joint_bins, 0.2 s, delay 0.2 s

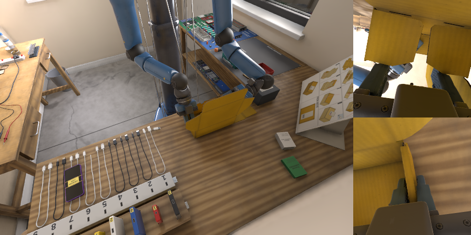R joints -23 -10 102 -14 -62 28, 466 -102 36, 54 0 -84, -3 -100 -2, 19. L joints 14 8 67 69 -100 71, 449 97 79, -3 -95 -30, 100 -3 0, 72. Torso joints 732. Base. Camera 882 -308 688, -59 19 -78, 39 92 -6

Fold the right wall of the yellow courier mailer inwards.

128 128 128 128 127 128 22 128 128 128 128 128 128 197 128 128 128 128
